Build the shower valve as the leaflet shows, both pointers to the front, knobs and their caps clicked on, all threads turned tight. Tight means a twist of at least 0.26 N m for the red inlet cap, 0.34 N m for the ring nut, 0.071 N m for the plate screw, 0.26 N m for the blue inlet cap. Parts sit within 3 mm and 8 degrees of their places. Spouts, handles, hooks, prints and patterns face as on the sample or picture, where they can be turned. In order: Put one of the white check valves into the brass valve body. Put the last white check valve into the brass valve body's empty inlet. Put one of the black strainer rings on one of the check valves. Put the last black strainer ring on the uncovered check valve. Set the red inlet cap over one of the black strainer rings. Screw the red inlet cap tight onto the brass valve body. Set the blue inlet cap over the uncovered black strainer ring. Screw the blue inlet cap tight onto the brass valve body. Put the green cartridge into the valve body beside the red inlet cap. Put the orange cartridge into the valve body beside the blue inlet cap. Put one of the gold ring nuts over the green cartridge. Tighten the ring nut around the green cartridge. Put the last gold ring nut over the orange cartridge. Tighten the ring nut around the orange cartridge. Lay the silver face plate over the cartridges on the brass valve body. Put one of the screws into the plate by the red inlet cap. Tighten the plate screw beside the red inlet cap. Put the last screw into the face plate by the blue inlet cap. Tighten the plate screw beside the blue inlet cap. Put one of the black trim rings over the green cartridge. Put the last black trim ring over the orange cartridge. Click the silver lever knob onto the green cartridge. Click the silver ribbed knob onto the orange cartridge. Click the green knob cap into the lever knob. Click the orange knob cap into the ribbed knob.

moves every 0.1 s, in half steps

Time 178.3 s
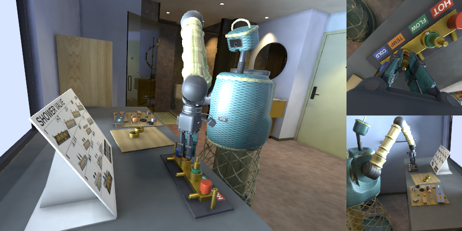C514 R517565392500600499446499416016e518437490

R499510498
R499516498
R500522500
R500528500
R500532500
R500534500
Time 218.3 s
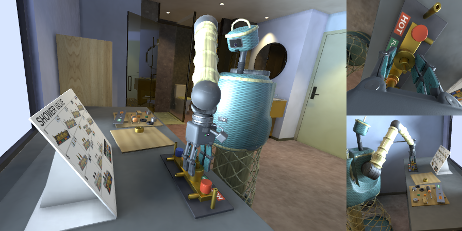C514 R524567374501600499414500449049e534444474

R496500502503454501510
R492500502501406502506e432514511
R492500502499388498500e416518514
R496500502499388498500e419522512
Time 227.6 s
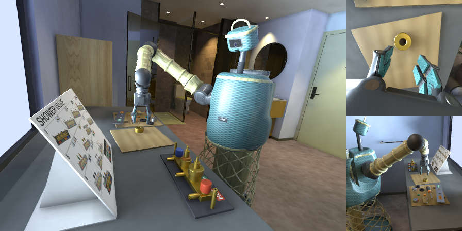C514 R459565476501600499599499511062e452463587

R466534554502436499500
R481530529502446499500
R493524512501458502500
R497512504501476502500e493514503
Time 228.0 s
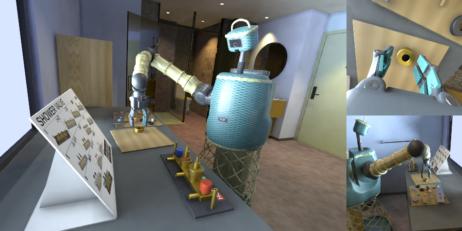C514 R455571482501600499589499545062e449472595

R501502502
hold
hold
hold
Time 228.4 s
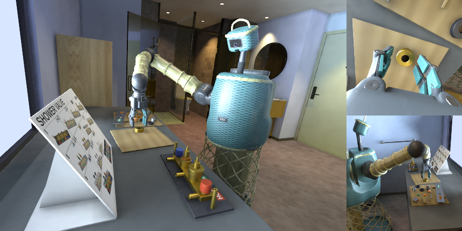C514 R455571483501600500588499548062e448473596

hold
hold
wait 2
R505508497
R510516497
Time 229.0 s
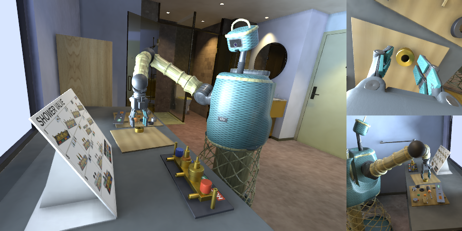C514 R456573482501600500588499548062e448473595

R507522497
R502522499498500501500
R501516502
R501508502
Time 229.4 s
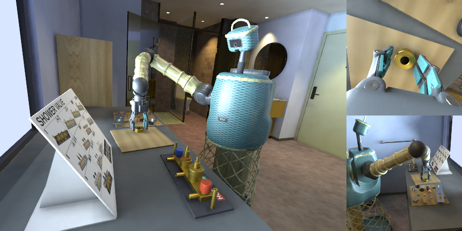C514 R456577482501600499588500548062e448474594

R502502499
hold
R502498499500500500481
hold
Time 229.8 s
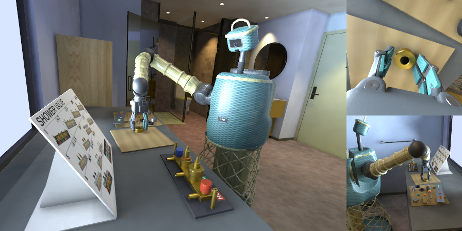C514 R456577482501600499588500548051e448474593

R500500500
hold
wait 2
R500500500500500500490
R502498499
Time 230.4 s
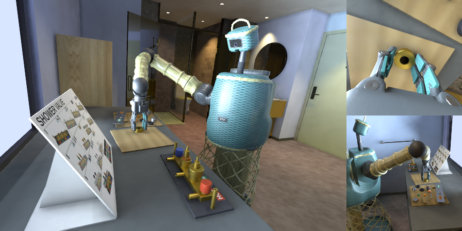C514 R456577482501600499588500548050e448474594

R505486493
R512472483501496502500e503488488
R525462464501480502500
R538460446500460500500
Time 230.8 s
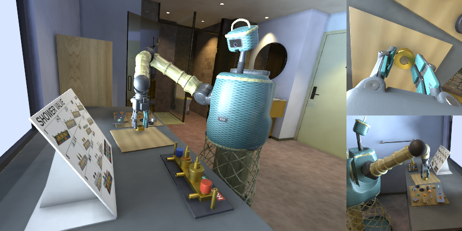C514 R459572478500600499584500554050e448471590

R550462425500438500500
R561462410500424500500e500478409
R567466403499420498500e500486400
R566468402499420498500e504488398
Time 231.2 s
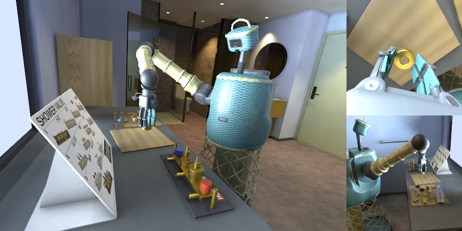C514 R471564460500600500545500589050e449466570

R567470401499418498500e508490396
R569470400497418499500e509496395
R569468400497420499500e512500396
R567468399497420499500e517504396
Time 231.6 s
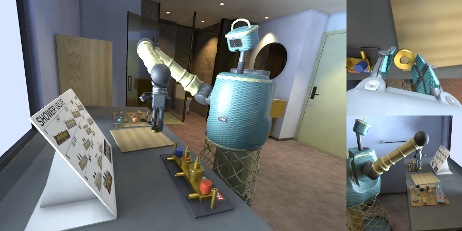C514 R486557438500600500485500599050e452464547

R567470399497418499500e519508397
R569470400498418501500e522512398
R567468401498420501500e526514398
R567470401499420498500e532518400
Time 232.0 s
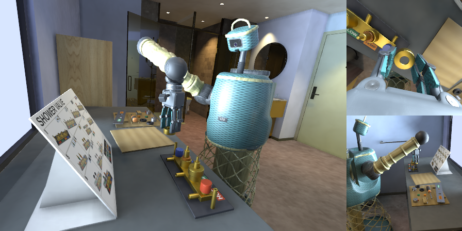C514 R501550416500600500430500571050e457466523

R564476407499420498500e532522405
R558482414498420501500e529526413
R547492428497418499500e522530427
R537504444497420499500e516534441
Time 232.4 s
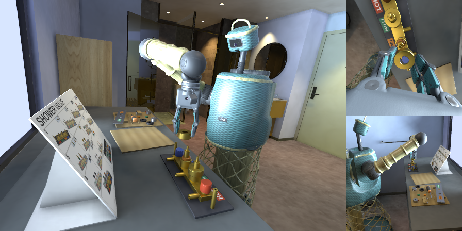C514 R514546397500600500401500516050e464472504

R523512465497434499500e504534462
R510516484500450500500e498526481
R505510496500472500500e497514493
hold
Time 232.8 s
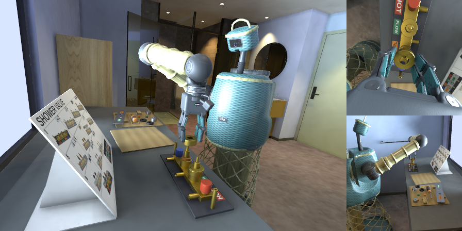C514 R518549392500600499402500478050e464477498

hold
hold
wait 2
R498498501
hold
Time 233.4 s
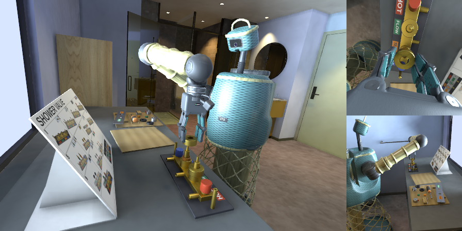C514 R517549392500600499402500478050e464477498

hold
hold
R497506504
R494514505
R495522503
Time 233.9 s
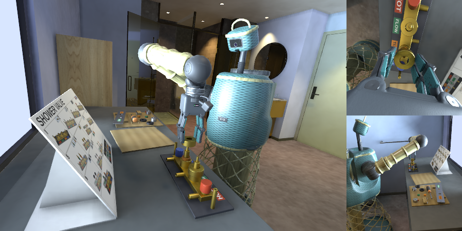C514 R517550392500600499402500478050e463478499

R498526501
R503534501
R503538501e493522495
R500538500
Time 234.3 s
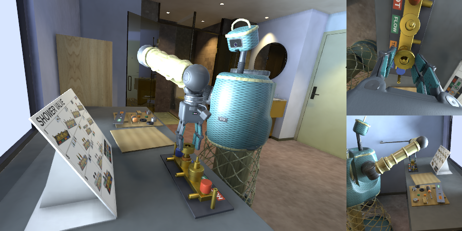C514 R516558392500600499402500478050e462481498

R500536500
R501530502
R500526500
R500518500
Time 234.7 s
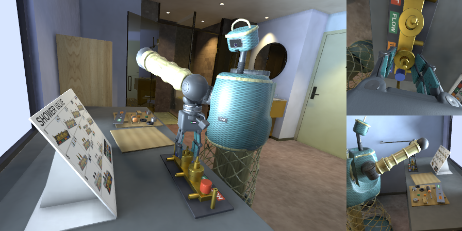C514 R516565393500600499402500478050e462484496

R502510499
hold
R499506498
hold
hold
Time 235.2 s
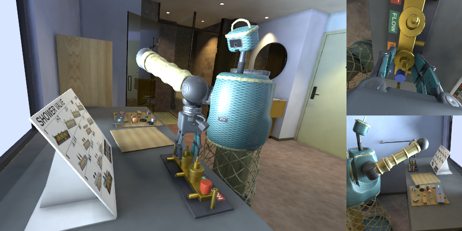C514 R516566393500600500402500478049e462484496

R499506498498544501500e503492501
R499508498500588500500
R499508498500604500500e517468498
R499506498500606500500e520468499
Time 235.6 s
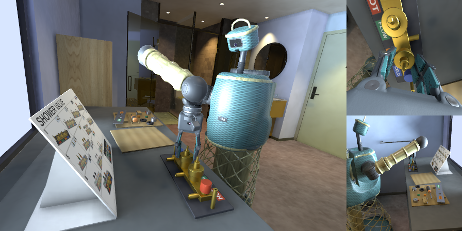C514 R516566393501600499402501520049e464480496

R499506498500606500500
R499508498501606502500e525464497
R497508499503606501500e524466495
R498508501503608501500e529462495
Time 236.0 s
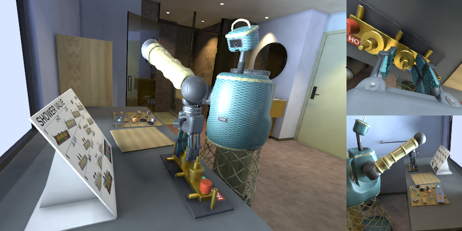C514 R517566393501600499455501589049e469472496

R498508501503608501500e535458494
R498508501503610501500e539454494
R498508501503612501500e543454493
R498508501504614503500e548454490
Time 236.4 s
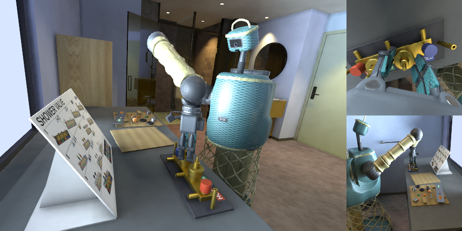C514 R517566392502600499525501597049e477462496

R498508501504616503500e555452489
R496508502504614500500e558452487
R496508502504616500500e563452487
R496508502504616500500e566454486
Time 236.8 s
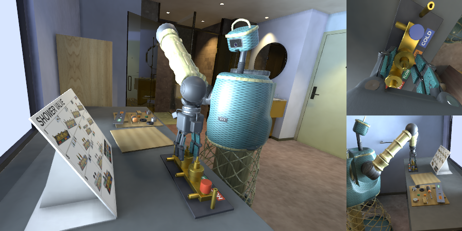C514 R517566392502600498594499533049e489451495

R496508502503616501500e572456483
R496506502503616501500e576460483
R495506503504616503500
R495506503504616503500e585466479
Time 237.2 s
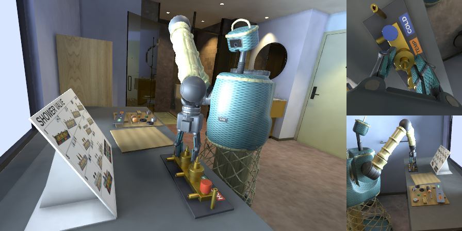C514 R517566392502600498591497459049e505441492

R495506503504618503500
R495506503504616503500
R493506503504616503500
R493506503504616503500e598486473
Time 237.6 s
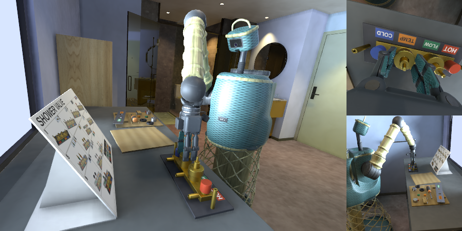C514 R517566392502600497516497401049e524435488

R493506503505614502500e591492472
R492506502505602502500e561500479
R493506503506594504500e530504488
R493504503504568503500e515504490
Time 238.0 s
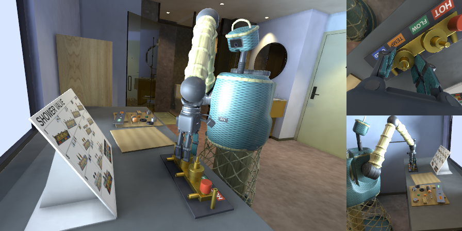C514 R517566392501600497442499419049e536434485

R492504502503530501500e507502492
Re503504492
hold
R498500501500500500500
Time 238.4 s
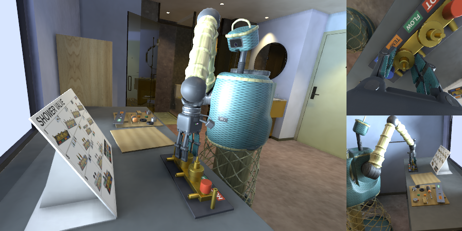C514 R517566392501600498432499427049e537434485

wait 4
R500500500
hold
hold
hold
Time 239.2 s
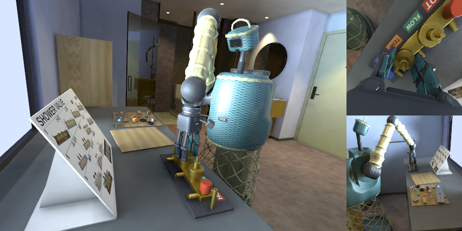C514 R517566392501600497432499427049e537433485

R496502502503454501510
R493504503503408501506
R493506503502392499500e409516518
R498502501499390498500e405520519
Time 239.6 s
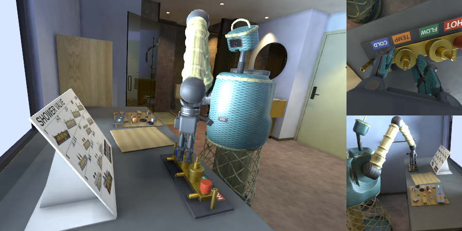C514 R516567393501600499480499402055e525435487

R502500499499392498500
R504498498500392500500e415528517
R502500499500392500500
R500500500499392498500
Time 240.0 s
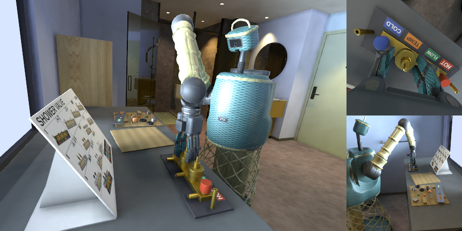C514 R516567392501600499567499426055e506441491

R503500501499392498500e423540515
R503500501499392498500
R500500500499392498500e430544512
R502498499499392498500
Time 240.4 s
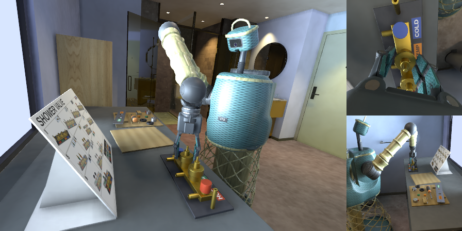C514 R516567392501600500600499500055e490450494

R502500499500394500500e442546508
R502500499498392501500
R500500500499392498500e450548507
R503500501499392498500
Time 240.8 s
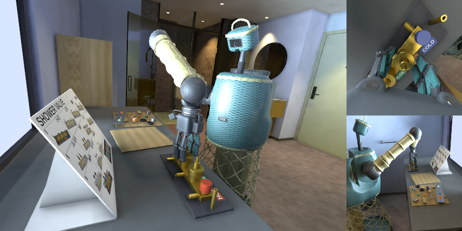C514 R516566393501600500568499573055e478461495

R502500499499392498500e458548505
R502498499500392500500
R502500499500392500500e465546501
R502500499500392500500
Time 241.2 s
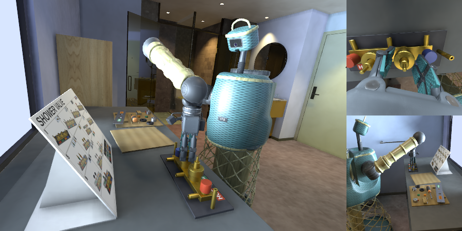C514 R516566392501600500492500600055e470471496

R500500500499394498500e470542503
R502500499499394498500
R500500500498396501500e477540502
R502498499498400501500
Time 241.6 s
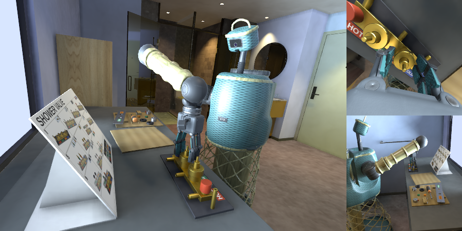C514 R516567393500600499423500564055e464479496

R503500501500434500500
R500500500500474500500
hold
hold
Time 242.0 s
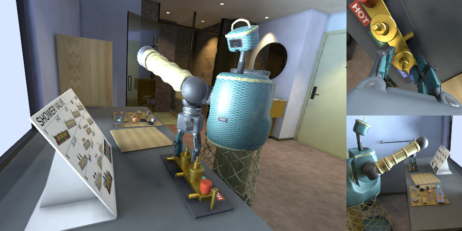C514 R516567392500600499411500546055e463482496

R501500502500544500488e504490500
R503500501502588499500
R502500499502604499500e520466499
R500500500501604502500
